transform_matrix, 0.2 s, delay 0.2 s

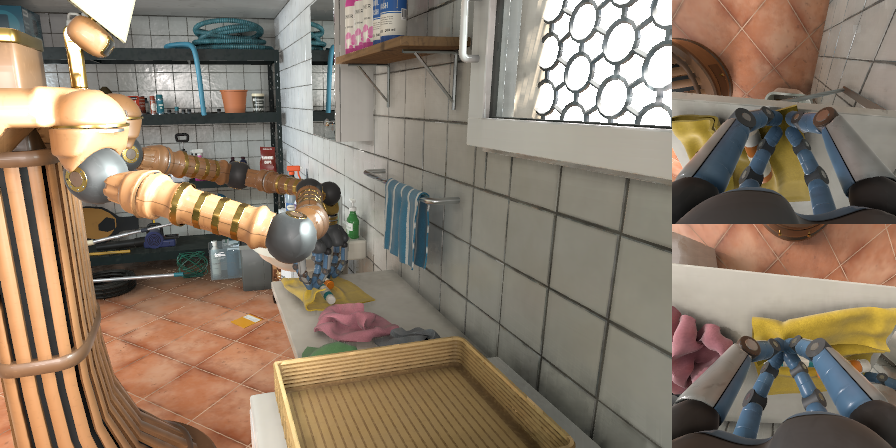R 609 -54 68, 0 0 -100, 68 73 0, 2, tips 0 -11 179, 9 0 178, -1 11 178, -13 3 180. L 725 136 21, 0 0 -100, 68 73 0, 14, tips 0 17 179, 17 0 179, 0 -17 179, -17 0 179. Base. Camera 264 -1393 611, 29 92 -25, 95 -31 -1
right matrix: -0.730 0.684 -0.002 0.609 0.684 0.730 0.004 -0.054 0.004 0.002 -1.000 0.068; gripper: 0.002; thumb: 0.000 -0.011 0.179; index: 0.009 0.000 0.178; middle: -0.001 0.011 0.178; ring: -0.013 0.003 0.180
left matrix: -0.729 0.684 -0.004 0.725 0.684 0.729 0.005 0.136 0.006 0.001 -1.000 0.021; gripper: 0.014; thumb: 0.000 0.017 0.179; index: 0.017 0.000 0.179; middle: 0.000 -0.017 0.179; ring: -0.017 0.000 0.179
base: 0.000 0.000 0.000

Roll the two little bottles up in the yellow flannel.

right gripper: 0.000; thumb: 0.000 0.004 0.169; index: -0.013 0.000 0.164; middle: 0.000 -0.009 0.165; ring: 0.011 0.000 0.165
left matrix: -0.729 0.684 -0.004 0.730 0.684 0.729 0.005 0.136 0.007 0.001 -1.000 0.019; gripper: 0.015; thumb: 0.000 0.018 0.179
